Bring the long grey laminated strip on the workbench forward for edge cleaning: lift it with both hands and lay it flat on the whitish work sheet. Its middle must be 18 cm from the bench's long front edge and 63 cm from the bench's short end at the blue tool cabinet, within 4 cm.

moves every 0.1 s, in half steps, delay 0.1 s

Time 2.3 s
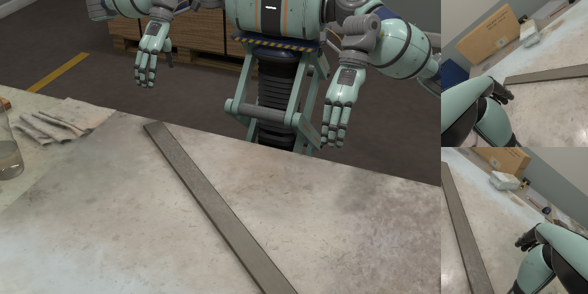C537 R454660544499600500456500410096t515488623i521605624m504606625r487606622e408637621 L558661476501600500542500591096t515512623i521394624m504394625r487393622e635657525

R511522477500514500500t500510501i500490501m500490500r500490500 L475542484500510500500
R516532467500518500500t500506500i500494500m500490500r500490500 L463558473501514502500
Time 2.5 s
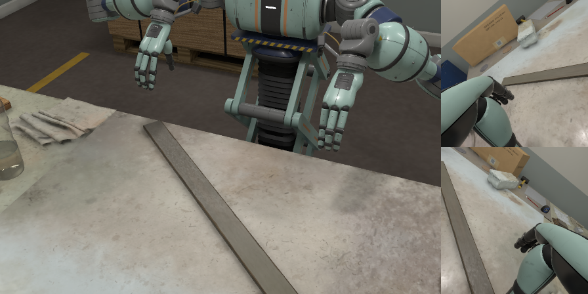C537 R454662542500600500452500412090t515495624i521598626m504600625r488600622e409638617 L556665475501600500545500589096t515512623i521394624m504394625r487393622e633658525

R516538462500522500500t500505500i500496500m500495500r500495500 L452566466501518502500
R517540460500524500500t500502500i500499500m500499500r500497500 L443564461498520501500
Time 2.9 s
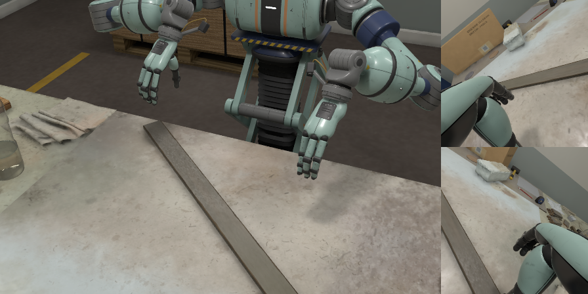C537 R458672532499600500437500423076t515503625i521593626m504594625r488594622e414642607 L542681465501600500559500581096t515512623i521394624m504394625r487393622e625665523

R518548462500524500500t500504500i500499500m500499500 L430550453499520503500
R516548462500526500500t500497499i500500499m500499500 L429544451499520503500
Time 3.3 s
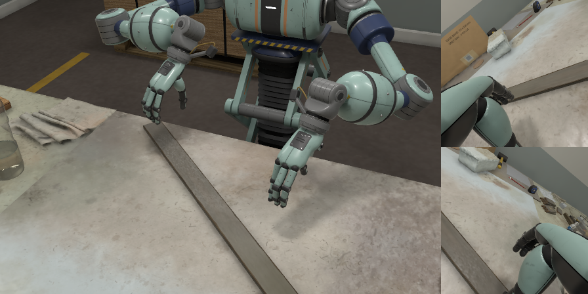C537 R460683523499600500423500436076t515501624i521592625m504593625r488594622e420646597 L527690455501600500570500571096t515512623i521394624m504394625r487393622e610668520

R513552472497524499500e531508463 L422530449498520501500
R513554476499524498500 L424528449499520503500
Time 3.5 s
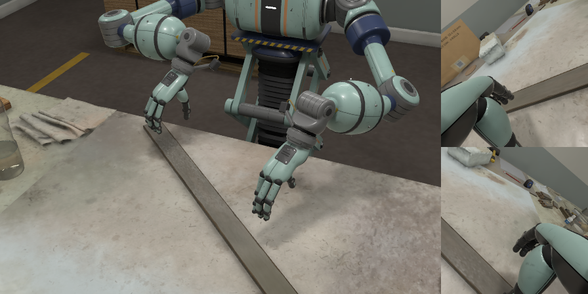C537 R461689520500600500418500443077t515501625i521592625m504592625r488594622e423646594 L518694449500600500575500566096t515512623i521394624m504394625r487393622e601667518

R508552482500522500500 L430524453499518503500
R507544489500518500500 L442520463498514501500
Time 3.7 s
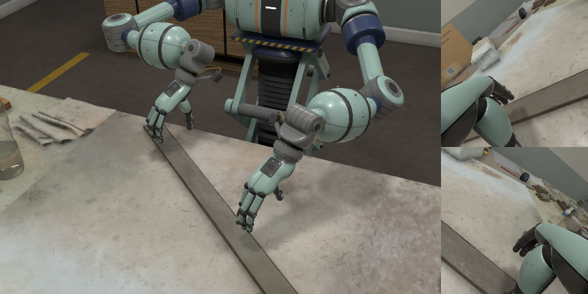C537 R462694518500600500414500449076t515501625i521592625m504592625r488594622e426649591 L511697444500600501579500561096t515512623i521394624m504394625r487393622e590665517

R505534496500514500500 L460516476498510501500
R503524501498510501500 L477512489499508503500
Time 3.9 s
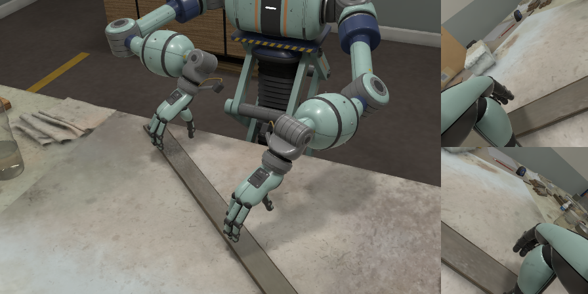C537 R462698517500600500412500453076t515501625i521592625m504592625r488594622e428652589 L507699441500600500581500558096t515512623i521394624m504394625r487393622e582662517

R503512503498506501500 L490508497
L499502503498502501500
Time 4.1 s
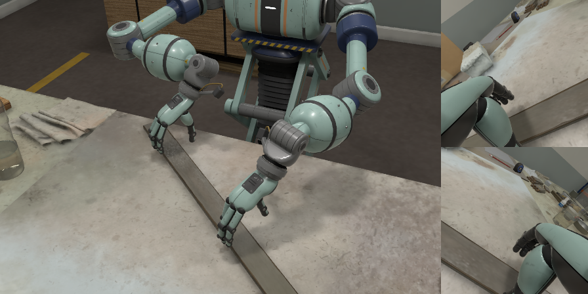C537 R462699517500600500411500455076t515501625i521592625m504592625r488594622e428653589 L506700441499600500582500557096t515512623i521394624m504394625r487393622e580662517

R501498502
L503496508
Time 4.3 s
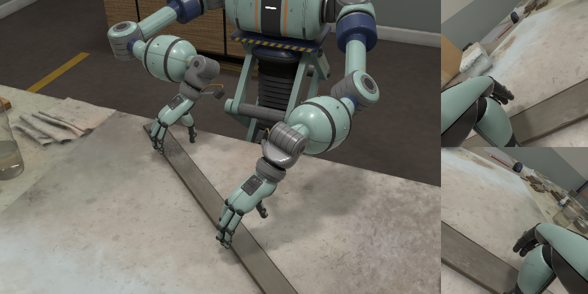C537 R462699517500600500411500455076t515501625i521592625m504592625r488594622e428653589 L506700441500600500582500557096t515512623i521394624m504394625r487393622e580662517

hold
hold
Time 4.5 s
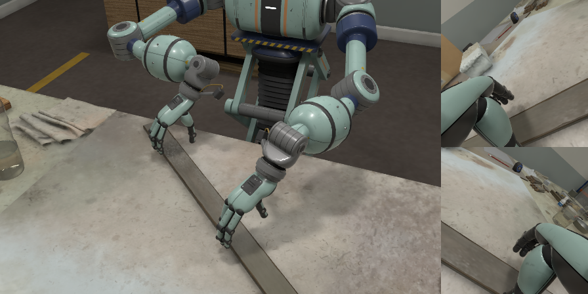C537 R462699517500600500411500455076t515501625i521592625m504592625r488594622e428653589 L506700441500600500582500557096t515512623i521394624m504394625r487393622e580662517

hold
R504498505 L505494509
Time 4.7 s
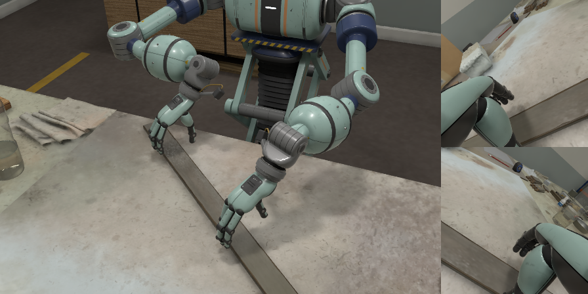C537 R462699517500600500411500455076t515501625i521592625m504592625r488594622e428653589 L506700441500600500582500557096t515512623i521394624m504394625r487393622e580662517

hold
hold
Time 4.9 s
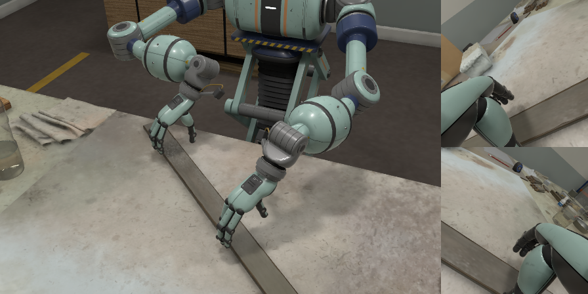C537 R463699518500600500411500455076t515501625i521592625m504592625r488594622e428653589 L506700441500600500582500557096t515512623i521394624m504394625r487393622e580662517

hold
R499516503 L503516508
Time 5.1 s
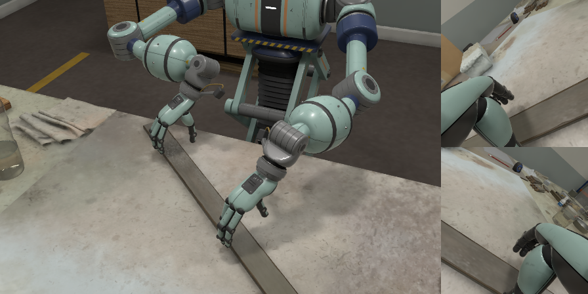C537 R463699518500600500411500455076t515501625i521592625m504592625r488594622e428653589 L506700441500600500582501557096t515512623i521394624m504394625r487393622e580662517

R499534503 L505534507
R499544503 L505546507
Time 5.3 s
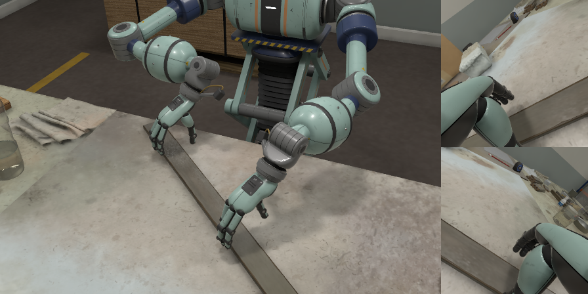C537 R462703518500600500411500455076t515501625i521592625m504592625r488594622e428655589 L506703441500600500582500557096t515512623i521394624m504394625r487393622e580664518

R501540502 L504540505
R501534502e508514497 L503534508
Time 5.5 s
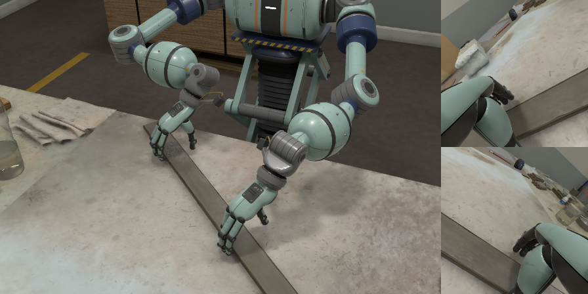C537 R462708518500600500411500455076t515501625i521592625m504592625r488594622e429657590 L506709441499600500582501557096t515512623i521394624m504394625r487393622e580666518

R501524502 L503520508
R501510502 L505516509
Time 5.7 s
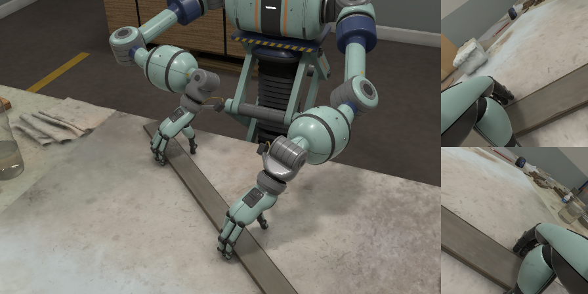C537 R462709518499600499411499455076t515501625i521592625m504592625r488594622e429658590 L507709441498600498582502557096t515512623i521394624m504394625r487393622e580666519

L503516508
hold
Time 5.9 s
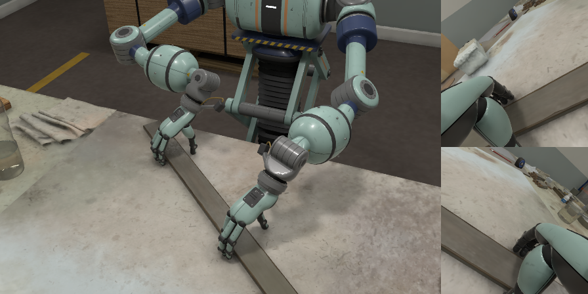C537 R462709518499600499411499455076t515501625i521592625m504592625r488594622e429658590 L506709441498600498582502557096t515513623i521394624m504394625r487393622e580667519

hold
R501504502502496499500m500501501 L512506510m501499501
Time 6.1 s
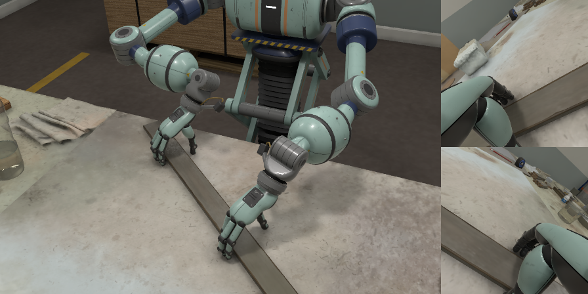C537 R462709518499600499411499455076t515501625i521592625m504592625r488594622e429658590 L506709441498600498582502557096t515513623i521394624m503394625r487393622e580667519

R501498504502494499500 L521498511503504497500
R503498503502492499500 L528496513504506499500
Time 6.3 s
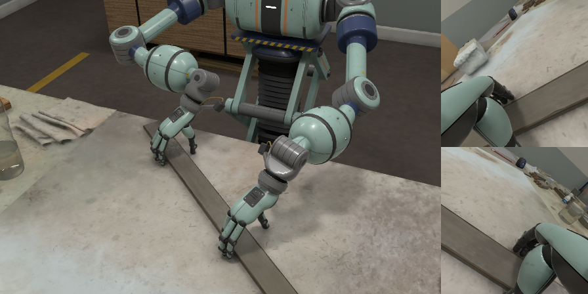C537 R462709518500600500412500453076t515501625i521592625m504592625r488594622e428657590 L508709441499600499583502556096t515513623i521394624m504391625r487393622e582667519

R503498503500490500500 L532498512502508499500
R503504503500492500500 L527504511m500503501
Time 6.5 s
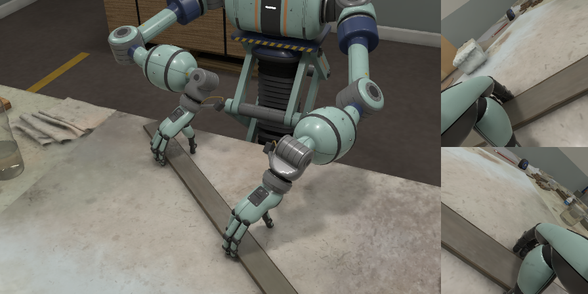C537 R462709518499600500414499449077t515501625i521592625m504593626r488594622e428657591 L511709442499600499585501553096t515512623i521393624m505391625r487392621e585668519

R503510501500494500500 L522508509502504499500m500503501
Lm500504501
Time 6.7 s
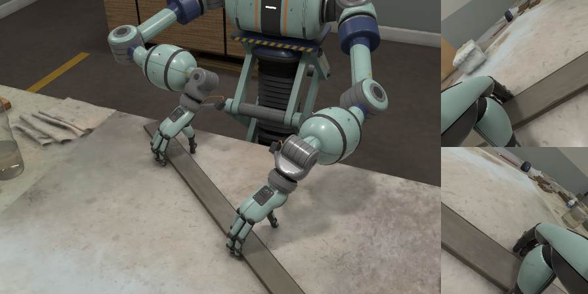C537 R462709518499600499415499448077t515501625i521592625m503593625r488594622e427657591 L513709443498600499585502552096t515512623i521393624m504391625r487392621e587669519

R503510501501498497500 L508508505i500502501m500505501
L506508504501500497500m500506501
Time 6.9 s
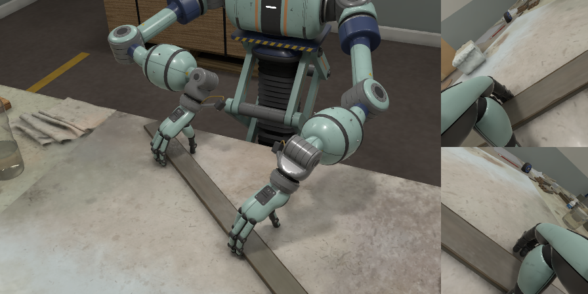C537 R462709518499600499415499448077t515501625i521592625m503593625r488594622e427657591 L513709443498600499585502552096t515512623i521393624m505391625r488393622e587669519

hold
R501508504t500501500i500497501m501498501r500498500 Lt500498501m500507501r500502500
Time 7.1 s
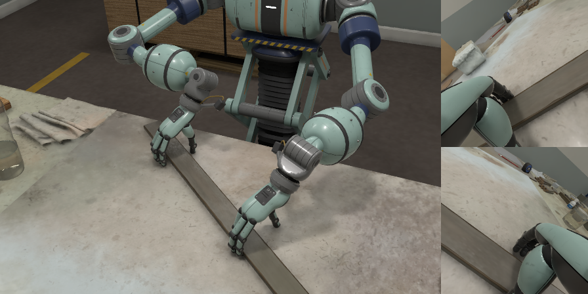C537 R462709518499600499415499448077t515501625i521592625m504593625r488594622e427657591 L513709443498600499585502552096t515512623i521394624m504391625r488393622e587669519

R506504504502502499500t500505500i500493500m501494500r500495500 L501502504t500495501m500508500r500505500
R509500507t500508500i500490500m500491500r500492500 L499498503503502497500t500492501m499511500r500509500
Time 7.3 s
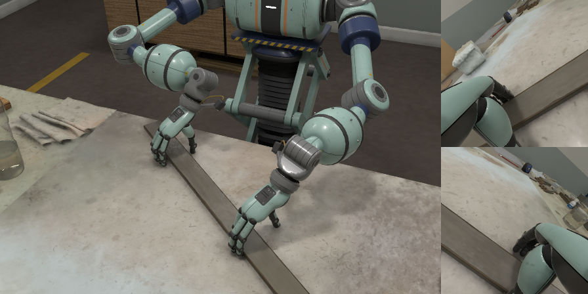C537 R463709518499600499414499448072t515503624i521587625m504591625r488590622e427657591 L513709442499600499586502552096t515511623i521395624m505395625r488396622e587669519

R508500505501504497500t500511500i500489500m500488500r500490500 L496496501501504497500t500489501m499513500r500510500
Rt500511500i500495500m500489500r500490500 L497498503501506497500t500488501m500513501r500499500
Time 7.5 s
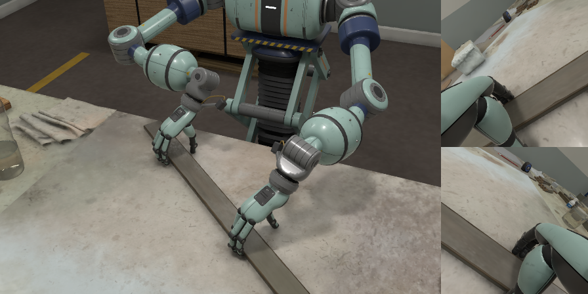C537 R463709518500600500414500449062t515507624i521582625m504586625r488586622e428658591 L512709442499600499586501551094t515506624i521395624m504400624r488401621e585668518

R503500503500504500500t500504500i500496500m500495500r500495500 L495498504t500491501i500499500m500513501
R503500503500504500500t500499500i500501500m500496500r500496500 L495498504502504499500m500508501
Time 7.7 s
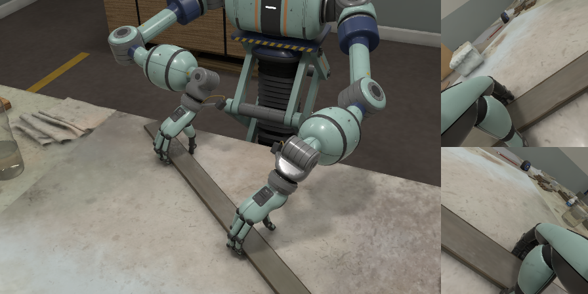C537 R463709518500600499413500450055t515511624i521581625m504581625r488581622e428658591 L511709442500600500587500549084t515499626i521395624m504406625r488398622e584667518

R501500504502504499500t501513499i500491499r500496500 L497500503m500499500
Rt503530494i500482497m500494498 L497500503t500498498
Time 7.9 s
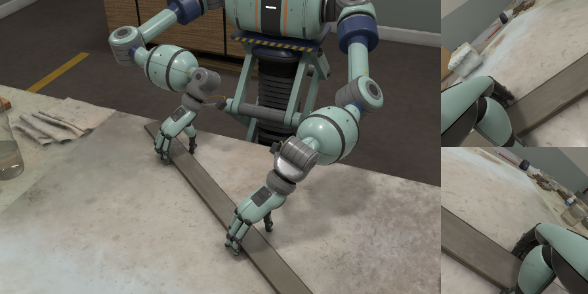C537 R463709518500600500413500451055t515511625i521580625m504580625r488580622e428658590 L511709441500600500588500548080t515497625i521395625m504409625r488397622e582666518

Rt504541490i499477496m500491498r500494499 L495500504t500495499
Rt503535491i499480496 L494500502t500492500
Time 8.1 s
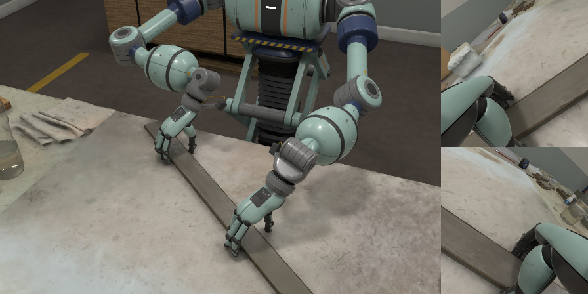C537 R463709519500600500412500452051t515513624i521579625m504580625r488580622e428658590 L510709441500600500588500548079t515495624i521395625m504406625r488397622e581665518

Rt502531493m500490499r500495499 L494500502t500489500
Rt502525495i500484498m500492499 L495500504t500493500i500506502m500504501r500501500
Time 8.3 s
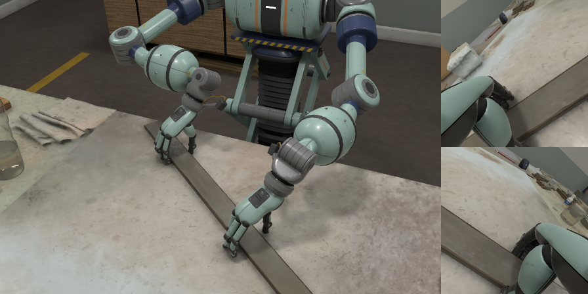C537 R463709519500600500413500451051t515513624i521579625m504580625r487580622e428658590 L509709440500600500588500548075t515491625i521395625m504405625r488397622e580664518

Rt501519497i500487498m500494499r500497500 Lt501478498i499516504m500510500r500504501
Rt501515498i500490499m500496499r500498500 Lt502463492i499526504m500516499r500506501
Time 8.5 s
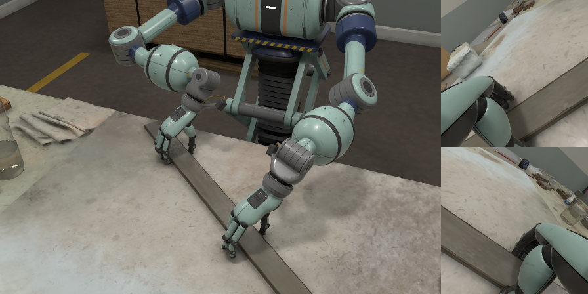C537 R463709519500600500412500452052t515513624i521579625m504579625r487579622e428658590 L509709440500600500588500548061t515483624i521405627m504411625r488399622e579664518

Rt501511499i500492500m500497500 Lt503461489i499525502m501516498r500506501
R503500501t499508500i500494500m500498500 Lt503466487i500521498m501518497r500505500
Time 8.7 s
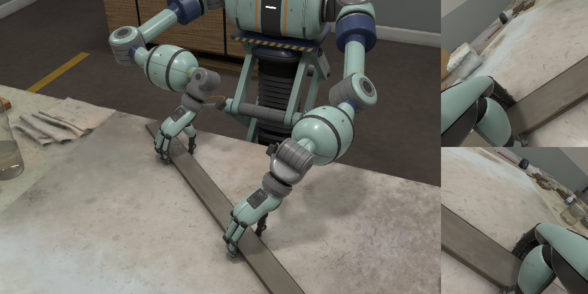C537 R463709519500600500412500452053t516512624i521579626m504580625r487579622e428658590 L509709440500600500588500548052t515476624i520410628m504410625r488403623e579664518

Lt504468488i500523497m501523497r500504500
Rt499512499i500492499 Lt504468488i500523497m500524496r500504500
